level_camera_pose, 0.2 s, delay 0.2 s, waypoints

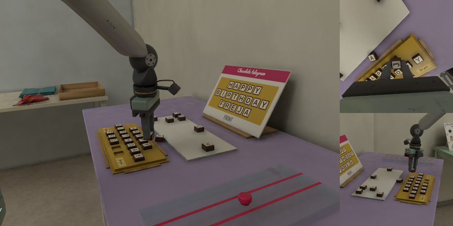R -75 254 688, -1 99 11, -25 11 -96, 27. Camera 322, -1 27 96, 100 4 0
R481563422499599511475511404027

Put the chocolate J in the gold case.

R461565426499600503419501441024
